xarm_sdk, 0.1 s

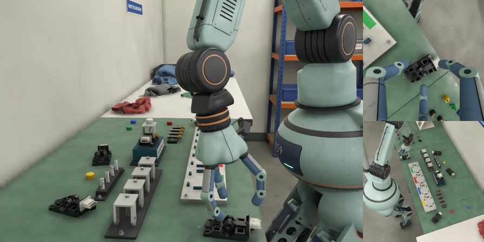R 302 265 57, -22 8 -97, -15 98 11, 70, tips 0 -43 147, 37 22 147, -37 22 147. Base. Camera 471 773 364, -14 -95 -27, -99 15 -2
arm.set_servo_cartesian([301.8, 264.8, 56.6, 173.5, -11.6, -170.2])
arm.set_gripper_position(420)
arm.move_thumb(0.0, -43.4, 146.6)
arm.move_index(37.1, 21.7, 146.6)
arm.move_middle(-37.2, 21.7, 146.6)
base.move(0.0, 0.0, 0.0)

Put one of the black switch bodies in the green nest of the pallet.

arm.set_servo_cartesian([287.9, 280.4, 56.5, 173.5, -11.6, -170.7])
arm.set_gripper_position(423)
arm.move_thumb(0.0, -43.7, 146.2)
arm.move_index(37.4, 22.0, 146.6)
arm.move_middle(-37.4, 22.0, 146.6)
base.move(0.0, -0.2, 0.0)
